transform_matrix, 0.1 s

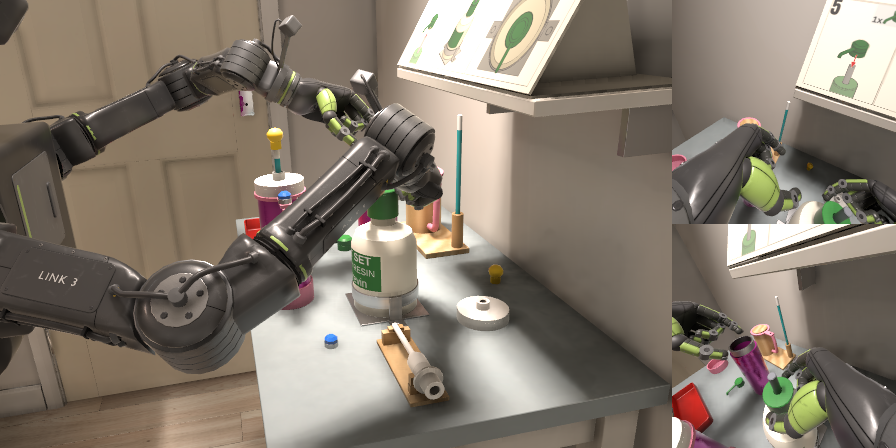R 602 -66 190, -30 68 -67, 92 39 -1, 34, tips 15 13 125, 16 79 125, 6 45 63, -10 42 56, -22 41 51. L 600 43 259, 47 -57 -68, -78 -63 -1, 34, tips 14 -13 124, 15 -81 126, 7 -44 74, -10 -40 66, -22 -39 59. Base. Camera 377 -855 446, 17 92 -34, 98 -20 -5
right matrix: -0.258 0.920 -0.295 0.602 0.619 0.392 0.680 -0.066 0.741 -0.007 -0.671 0.190; gripper: 0.034; thumb: 0.015 0.013 0.125; index: 0.016 0.079 0.125; middle: 0.006 0.045 0.063; ring: -0.010 0.042 0.056; little: -0.022 0.041 0.051
left matrix: 0.422 -0.777 0.467 0.600 -0.531 -0.629 -0.568 0.043 0.735 -0.008 -0.678 0.259; gripper: 0.034; thumb: 0.014 -0.013 0.124; index: 0.015 -0.081 0.126; middle: 0.007 -0.044 0.074; ring: -0.010 -0.040 0.066; little: -0.022 -0.039 0.059
base: 0.000 0.000 0.000

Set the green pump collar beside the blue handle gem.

right matrix: -0.049 0.996 -0.075 0.599 0.673 0.089 0.734 -0.066 0.738 -0.014 -0.675 0.189; gripper: 0.038; thumb: 0.015 0.011 0.125; index: 0.016 0.081 0.125; middle: 0.006 0.044 0.071; ring: -0.010 0.041 0.060; little: -0.021 0.038 0.055
left matrix: 0.422 -0.777 0.467 0.600 -0.531 -0.629 -0.567 0.042 0.735 -0.009 -0.678 0.259; thumb: 0.015 -0.014 0.124; middle: 0.007 -0.044 0.075; little: -0.021 -0.039 0.059
